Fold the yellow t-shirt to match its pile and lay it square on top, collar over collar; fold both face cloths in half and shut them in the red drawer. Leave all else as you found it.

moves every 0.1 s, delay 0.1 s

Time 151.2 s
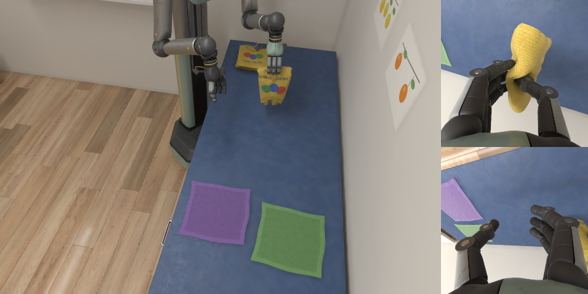C550 R499755542520595476531517593055t500463645i523536646m500536647r477536647e428739609 L566752580505597475512525596003t500508642i523492645m500486646r477491645e540736672

hold
hold
hold
hold
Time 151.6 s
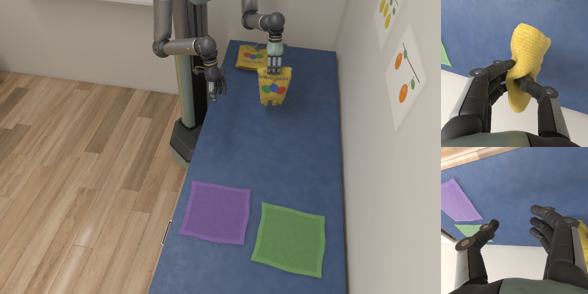C550 R499755542520595476532517593055t500463645i523536646m500536647r477536647e428739609 L566752580505597475512525596003t500508642i523492645m500486646r477491645e540736672

hold
hold
hold
hold
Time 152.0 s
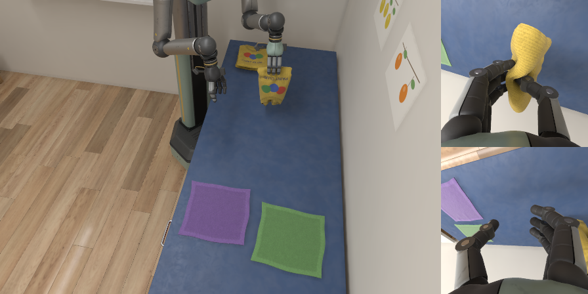C550 R499755542520595476532517593055t500463645i523536646m500536647r477536647e428739609 L566752580505597475512525596003t500508642i523492645m500486646r477491645e540736672

hold
hold
hold
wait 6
L499500500500494501500
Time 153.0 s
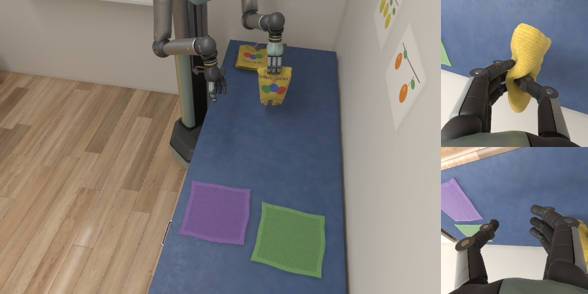C550 R499755542520595476532517593055t500463645i523536646m500536647r477536647e428739609 L566752580505597475512525596003t500508642i523492645m500486646r477491645e540736672

L499502498501487502500
L499502498501484503500
L499502498501484504500
L498502497501485504500
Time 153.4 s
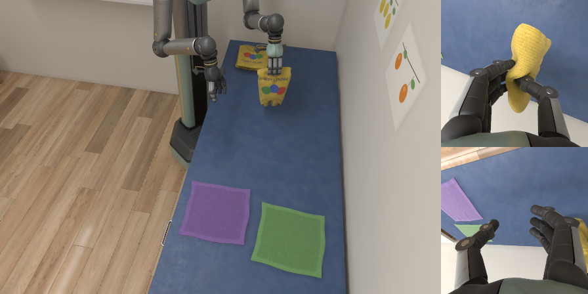C550 R499755542520595476532517593055t500463645i523536646m500536647r477536647e428739609 L566753579507597477496524597003t500508642i523493645m500487646r477491645e542736671

L498502497501485503500
L499502497501484503500
L500502498501484503500
L499502498500484503500
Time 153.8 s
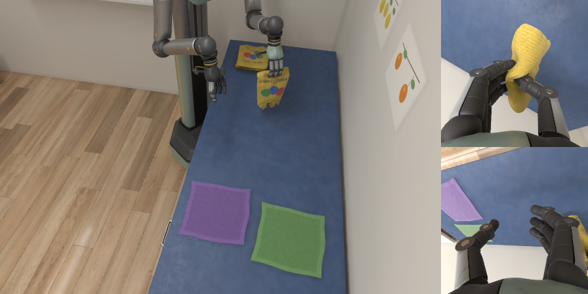C550 R499755542520595476532517593055t500463645i523536646m500536647r477536647e428739609 L565754578507598480472521594003t500508642i523493645m500487646r477491645e545735669

L499502497500485504500
L499501497501485504500
L499501497501484503500
L499502498500484503500
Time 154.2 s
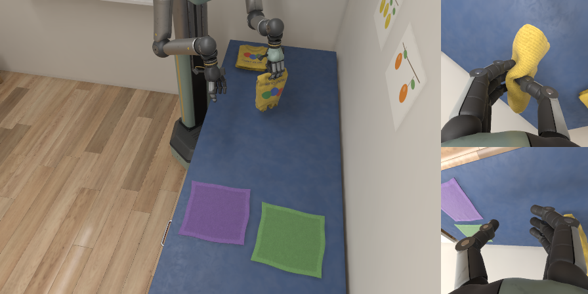C550 R499755542520595476532517593055t500463645i523536646m500536647r477536647e428739609 L565755576506598482450519584003t500507642i523493645m500487646r477491645e547733667

L499502498500483503500
L499502497500483503500
L499501497499483503500
L499501497499483504500
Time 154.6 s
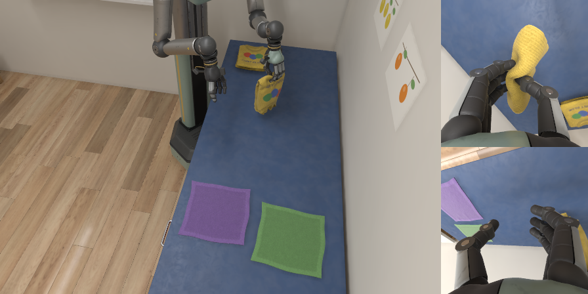C550 R499755542520595476532517593055t500463645i523536646m500536647r477536647e428739609 L565757574507599484429516569003t500507642i523493645m500487646r477492645e549732665

L499501497500483504500
L499501497500484503500
L499502498499483503500
L499501498499483503500
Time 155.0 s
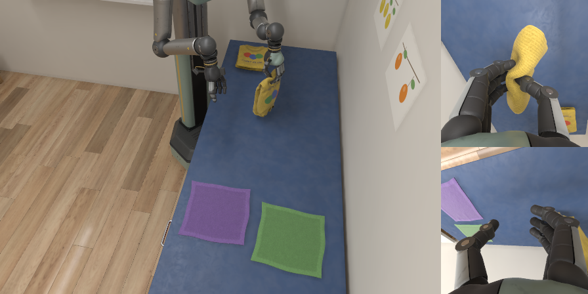C550 R499755542520595476532517593055t500463645i523536646m500536647r477536647e428739609 L564758572506599485413512549003t500507642i523493645m500486646r477492645e550731663

L499500498500483503500
L500500498500484503500
L499501499499483503500
L499501499499483503500
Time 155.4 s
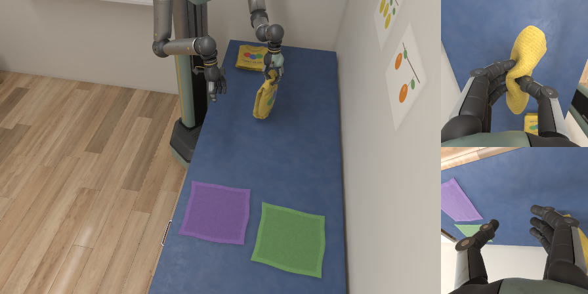C550 R499755542520595476532517593055t500463645i523536646m500536647r477536647e428739609 L564759571505599486403509525003t500507642i523493645m500486646r477492645e551730661

L500500499499484503500
L500499499499484503500
L499499499499483504500
L499500500499483504500
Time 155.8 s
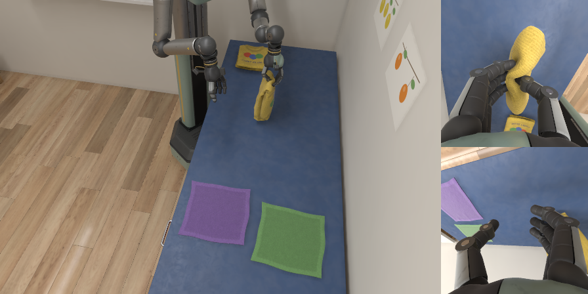C550 R499755542520595476532517593055t500463645i523536646m500536647r477536647e428739609 L564759570505599485400504499003t500507642i523493645m500486646r477492645e551729660

L500500500499483503500
L500499500500483503500
L500499499499483503500
L499499499499483503500
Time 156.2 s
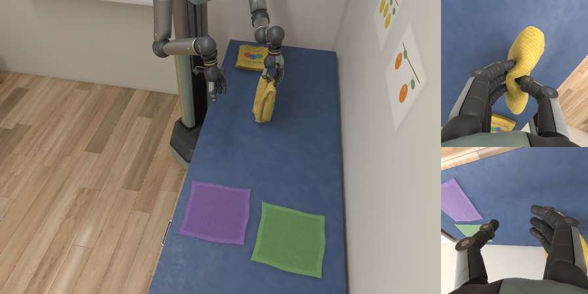C550 R499755542520595476532517593055t500463645i523536646m500536647r477536647e428739609 L564759569503599485403499474003t500507642i523493645m500486646r477492645e552728658

L499500500499484503500
L500499500499483504500
L500499500499483504500
L500499500500483503500
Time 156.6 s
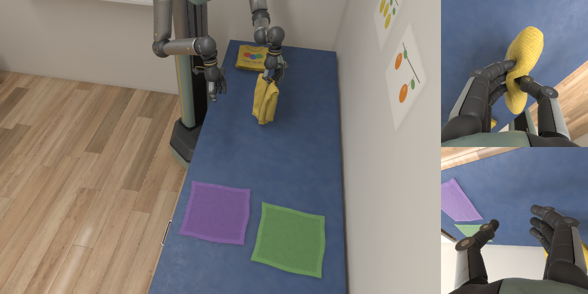C550 R499755542520595476532517593055t500463645i523536646m500536647r477536647e428739609 L564760568503599484414494450003t500507642i523493645m500486646r477492645e552727657

L499499501500483503500
L500499501500483504500
L500499501499484504500
L500498500499484504500i500502499
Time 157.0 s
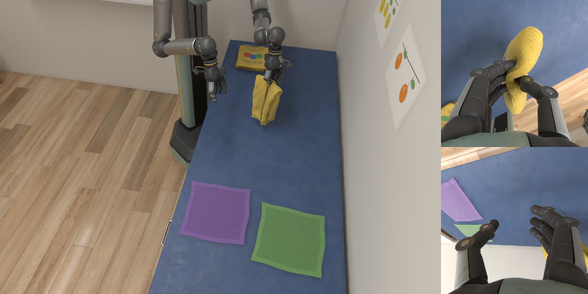C550 R499755542520595476532517593055t500463645i523536646m500536647r477536647e428739609 L564760568502599485430490429003t500507642i523493645m500486646r477492645e553726656

L499499500500483504500
L499499500500483504500
L500499501500483504500
L500498501500484504500
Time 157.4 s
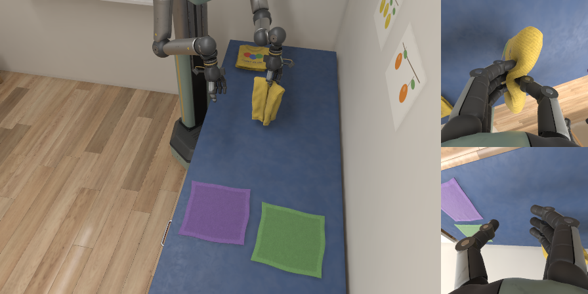C550 R499755542520595476532517593055t500463645i523536646m500536647r477536647e428739609 L564760567500599484451486414003t500507642i523493644m500486646r477492645e554725654

L500498501500484504500
L500499501499483504500e496501499
L500499501499484503500e493503501
L500499502500490502500
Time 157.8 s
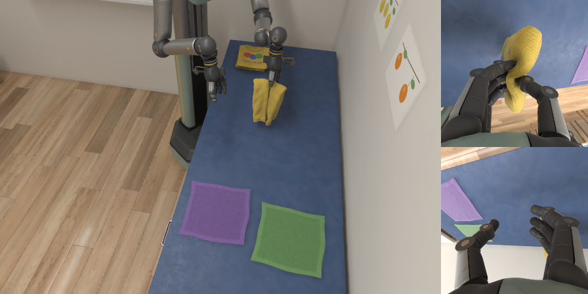C550 R499755542520595476532517593055t500463645i523536646m500536647r477536647e428739609 L564760567499599483475483405003t500507642i523494644m500486646r477492645e554725654

hold
L500499501
L500499501
hold
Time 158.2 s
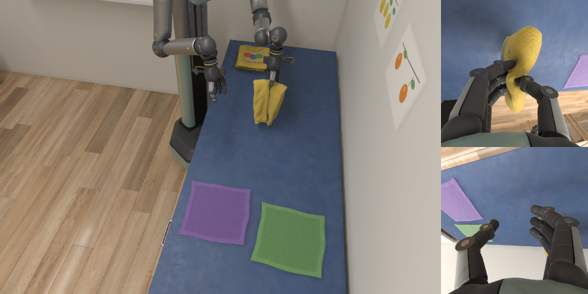C550 R499755542520595476532517593055t500463645i523536646m500536647r477536647e428739609 L564760567498599483483483403003t500507642i523494644m500486646r477492645e553725654

hold
hold
hold
hold
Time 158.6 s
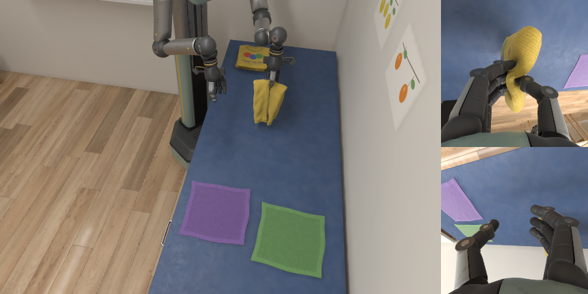C550 R499755542520595476532517593055t500463645i523536646m500536647r477536647e428739609 L564760567498599483483483403003t500507642i523494644m500486646r477492645e553725654

hold
hold
hold
hold
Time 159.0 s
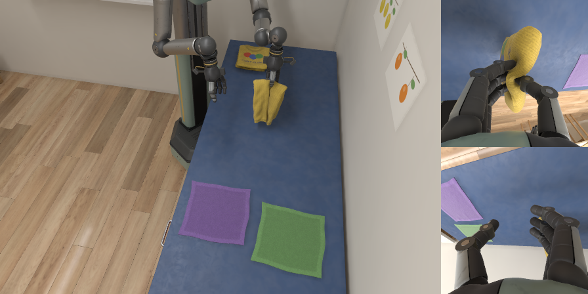C550 R499755542520595476532517593055t500463645i523536646m500536647r477536647e428739609 L564760567498599483483483403003t500507642i523494644m500486646r477492645e553725654

hold
hold
hold
hold
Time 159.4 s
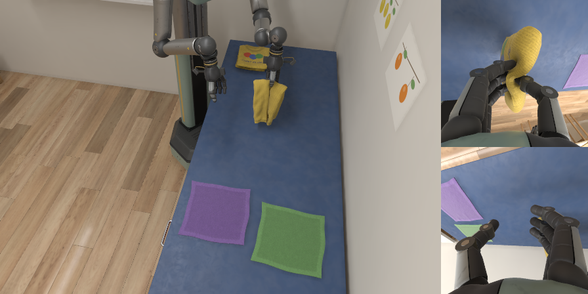C550 R499755542520595476532517593055t500463645i523536646m500536647r477536647e428739609 L564760567498599483483483403003t500507642i523494644m500486646r477492645e553725654

hold
hold
hold
hold
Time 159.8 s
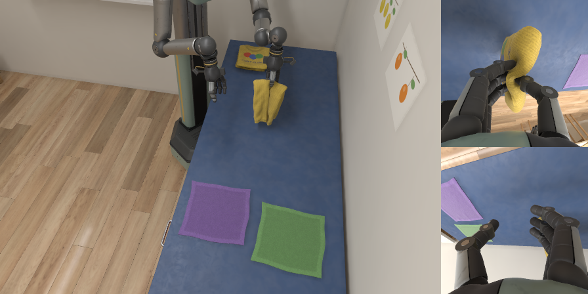C550 R499755542520595476532517593055t500463645i523536646m500536647r477536647e428739609 L564760567498599483483483403003t500507642i523494644m500486646r477492645e553725654

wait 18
Le494503502
Le489506505
Le487507506
Le488506505
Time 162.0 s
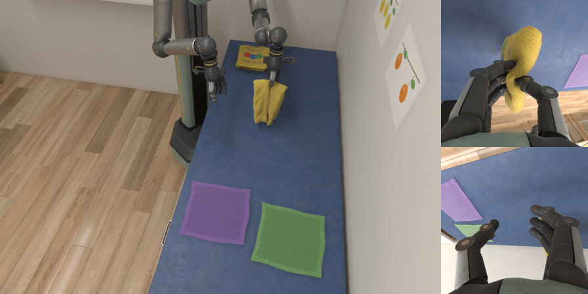C550 R499755542520595476532517593055t500463645i523536646m500536647r477536647e428739609 L564760567498599483483483403003t500507642i523494644m500486646r477492645e551727655

Le489505504
Le489504504
Le489503503
L501499503
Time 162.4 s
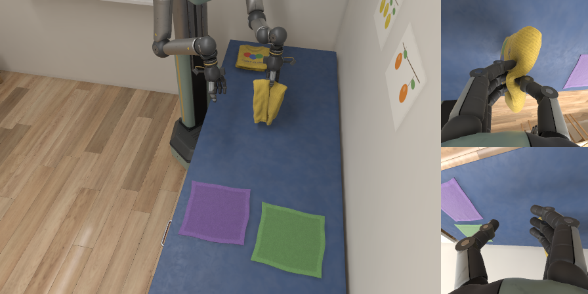C550 R499755542520595476532517593055t500463645i523536646m500536647r477536647e428739609 L563760567498599483483483403003t500507642i523494644m500486646r477492645e546729657

L501501505
L502503508
L502505511
L503507513
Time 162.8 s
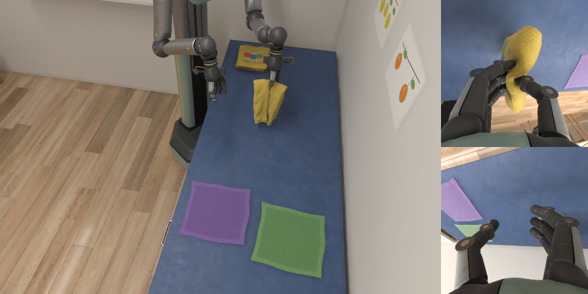C550 R499755542520595476532517593055t500463645i523536646m500536647r477536647e428739609 L564761568498599483483483403003t500507642i523494644m500486646r477492645e545730659

L503508514501499501500
L503508514e495506510
L503510515
L503510515501500500500
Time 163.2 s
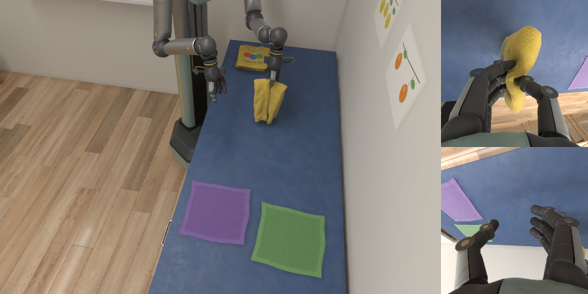C550 R499755542520595476532517593055t500463645i523536646m500536647r477536647e428739609 L565764574498599484484484403003t500507642i523494644m500486646r477492645e544733664

L503510516
L503511516501500500500
L503512517502500500500
L503512516502500499500
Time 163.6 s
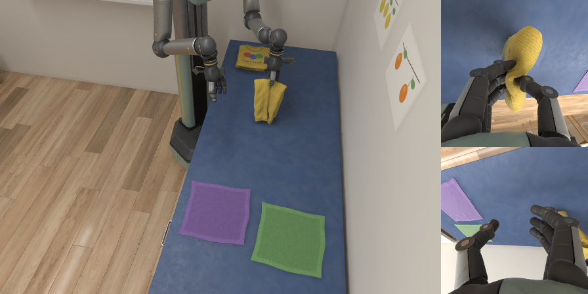C550 R499755542520595476532517593055t500463645i523536646m500536647r477536647e428739609 L566769580498599485484485402003t500507642i523494644m500486646r477492645e542735670

L503514517502500499500
L503514517502500500500t500492497
L503514518502500500500
L503514517502500500500m500509498
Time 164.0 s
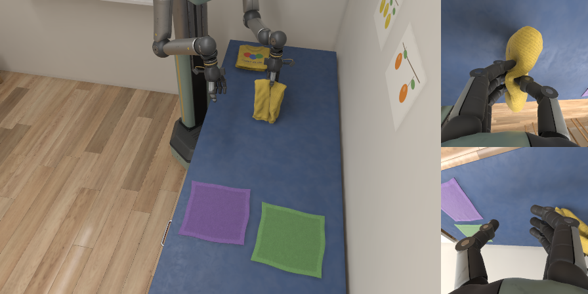C550 R499755542520595476532517593055t500463645i523536646m500536647r477536647e428739609 L567776587498599489483488402003t500507642i523494644m500486646r477492645e542737676

L504515517502500499500t500492496r500504499
L504515517502500499500i500502499m500510497
L503514518502500500500t500491496
L503513517
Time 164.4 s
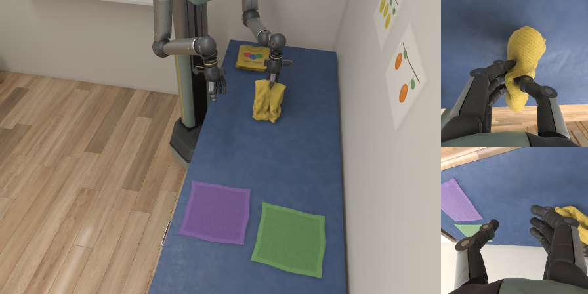C550 R499755542520595476532517593055t500463645i523536646m500536647r477536647e428739609 L569782594499600492483492402003t500506642i523494644m500486647r477492645e541739681

L503514517
L503514518i500503499r500504498
L503515518
L503515518
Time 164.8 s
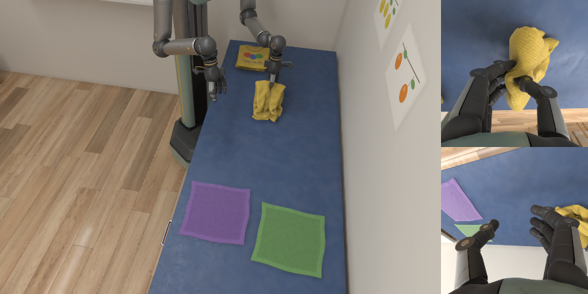C550 R499755542520595476532517593055t500463645i523536646m500536647r477536647e428739609 L570789602498600493483492402002t500506642i523494644m500486647r477493645e537740687

L503514517r500504499
L503514517
L503515518499499499500m500511497
L503514517m500511496
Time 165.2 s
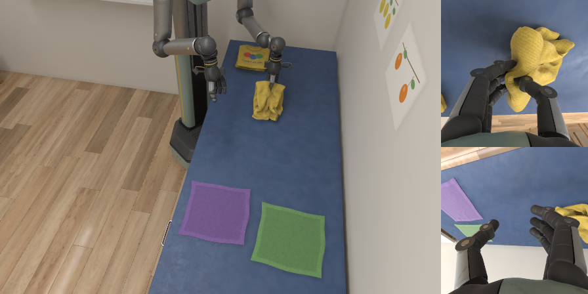C550 R499755542520595476532517593055t500463645i523536646m500536647r477536647e428739609 L571795609498600493483492402002t500506642i523494644m500486647r477493645e532741692

L503513517499500500500
L503513516
L503513515
L503512514
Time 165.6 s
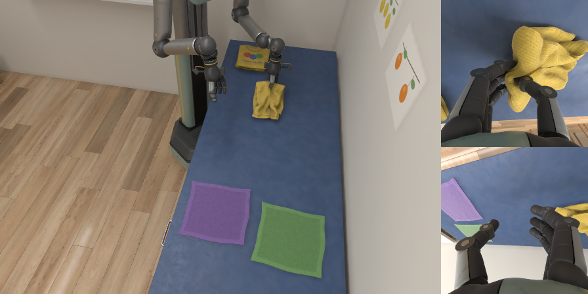C550 R499755542520595476532517593055t500463645i523536646m500536647r477536647e428739609 L572802616499600491484491402002t500506643i523494644m500486647r477493645e526741696

L503512514
L502512514
L502512514499500500500
L502511514
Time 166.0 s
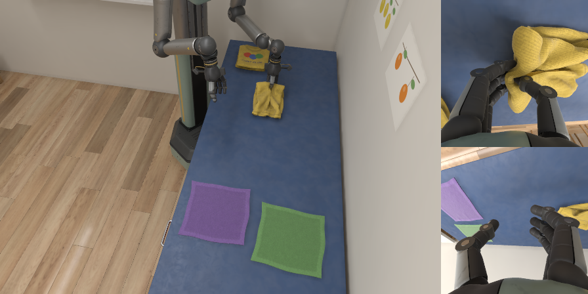C550 R499755542520595476532517593055t500463645i523536646m500536647r477536647e428739609 L573807622499600491484491402002t500506643i523494644m500486647r477493645e521740697

L502511513
L502510511
L502509510
L502507508
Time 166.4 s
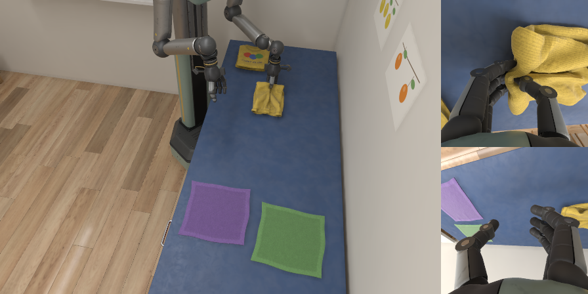C550 R499755542520595476532517593055t500463645i523536646m500536647r477536647e428739609 L574812627498600490483490402002t500506643i523494644m500486647r477494645e516739698

L501505506499500500500
L500502504
hold
hold
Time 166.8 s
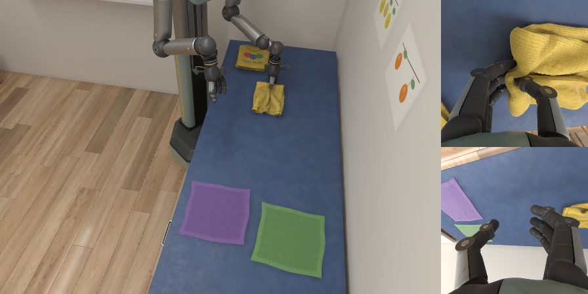C550 R499755542520595476532517593055t500463645i523536646m500536647r477536647e428739609 L574815629498599489483489402002t500506643i523494644m500486647r477494645e513739697

hold
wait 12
L500500502501500500500t500496498i500500501m500508497r500501499
L500499503t500505501i500493502m500502499r500494501
L500499504t500507502i500494502r500495501
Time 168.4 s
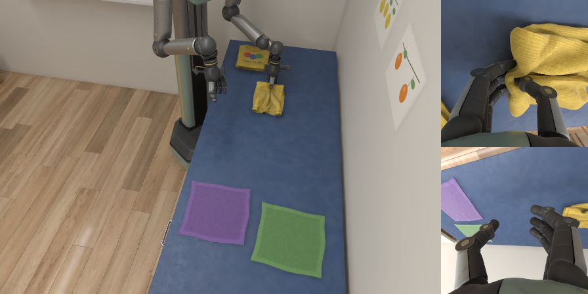C550 R499755542520595476532517593055t500463645i523536646m500536647r477536647e428739609 L574815630498599490483490402003t500507643i523494645m500486647r477493645e514739697

L500499504501500500500t500510502i500491501m500498499r500492501
L500499503t500507502i500497501m500500499r500496501
L501499503501500499500t500509501i500495500m500496500r500495500
L500500504t500503500i500498500m500498500r500498500
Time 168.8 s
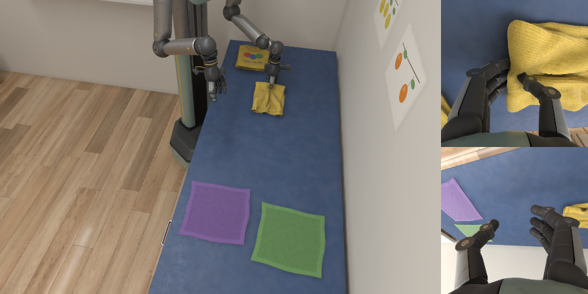C550 R499755542520595476532517593055t500463645i523536646m500536647r477536647e428739609 L574815631498600491483491402011t500515645i523486647m500486646r477486646e515739698

L500499504t500504500i500495500m500495500r500496500
L500499504t500501500i500498500m500498500r500498500
L500499504501500500500t500504500i500495500m500496500r500495500
L501499504t500501500i500499500m500499500r500498500
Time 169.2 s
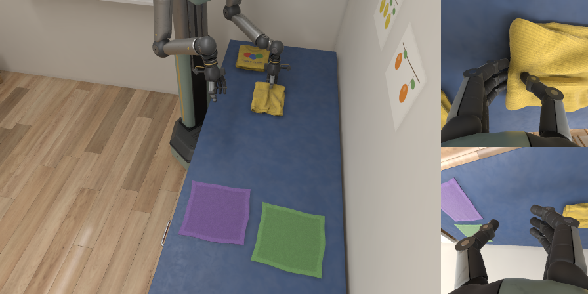C550 R499755542520595476532517593055t500463645i523536646m500536647r477536647e428739609 L575815632499600492483492402020t500520645i523482647m500482646r477482647e515739700

L501498505501500500500t500504500i500496500m500496500r500496500
L501498506t500501500i500499500m500498500r500499500
L501497506501500499500t500505500i500496500m500495500r500496500
L500496506t500501500i500499500m500499500r500499500
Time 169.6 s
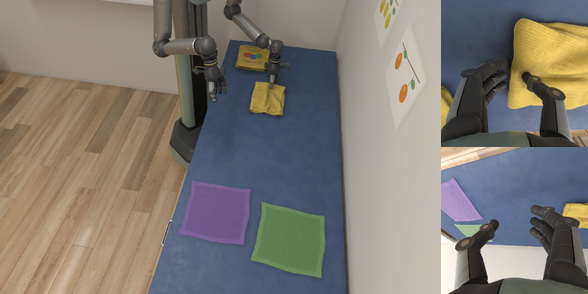C550 R499755542520595476532517593055t500463645i523536646m500536647r477536647e428739609 L575814634499600494483494402026t500522645i523479647m500479646r477479647e516739701

L500495507501500500500t500504500i500496500m500496500r500496500
L500495507501500500500t500501500i500499500m500499500r500499500
L501495507501500500500t500504500i500496500m500496500r500496500
L502494507502500500500t500501500i500499500m500499500r500499500
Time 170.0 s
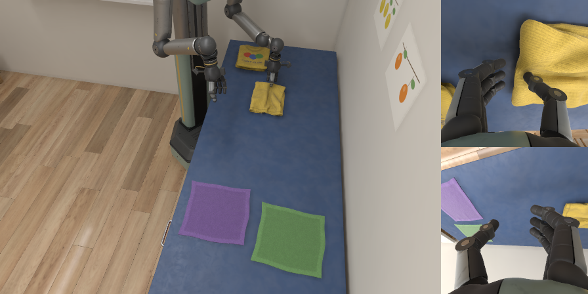C550 R499755542520595476532517593055t500463645i523536646m500536647r477536647e428739609 L575812637500600495483495402032t500525645i523476647m500476647r477476647e517739704

L502492506501501500500t500504500i500496500m500496500r500496500
L502490506501503500500t500501500i500499500m500499500r500499500
L502487507501505500500t500504500i500496500m500496500r500496500
L503485507501505499500t500501500i500499500m500499500r500499500
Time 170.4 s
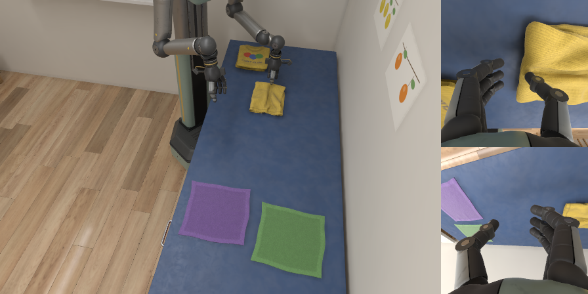C550 R499755542520595476532517593055t500463645i523536646m500536647r477536647e428739609 L576809639500600497481497402037t500528645i523473647m500473647r477473647e519739708

L503483507501505500500t500504500i500496500m500496500r500496500
L502482507501505500500t500501500i500499500m500499500r500499500
L502482506501504500500t500504500i500496500m500496500r500496500
L501482504501504500500t500507500i500494500m500494500r500494500e507499506
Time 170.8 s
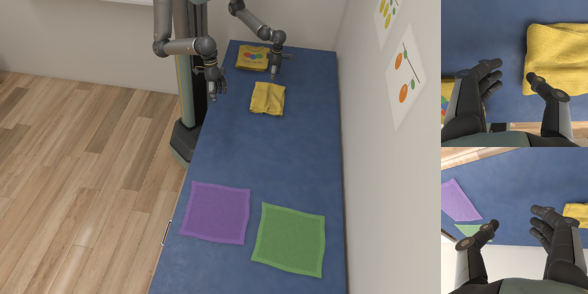C550 R499755542520595476532517593055t500463645i523536646m500536647r477536647e428739609 L577802642500600499474499404043t500531645i523470647m500470647r477470647e522739712

L501481502501507500500t500508500i500492500m500493500r500492500e505499504
L501482502500509500500e504500503
L501482501500509500500m500497500r500497500e505500502
L501481501500509500500
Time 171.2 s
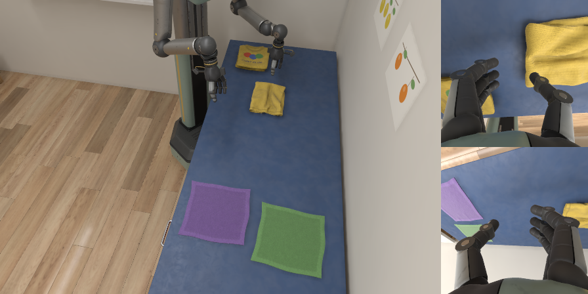C550 R499755542520595476532517593055t500463645i523536646m500536647r477536647e428739609 L578794643500600500464500407055t500537645i523464647m500464647r477463647e525739715

L502480500500509500500
L502481500500508500500
L501488500500505500500
L500495500500502500500
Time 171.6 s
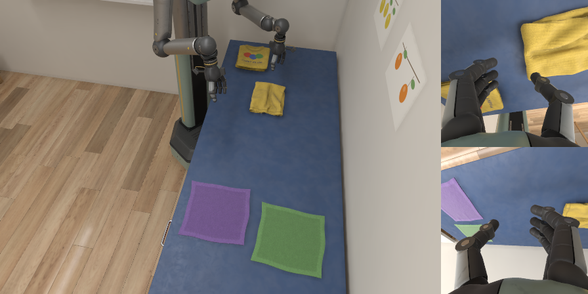C550 R499755542520595476532517593055t500463645i523536646m500536647r477536647e428739609 L579786643500600500453500412058t500539645i523462647m500463647r477463647e527739715

hold
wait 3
L499500501
L499500500
hold
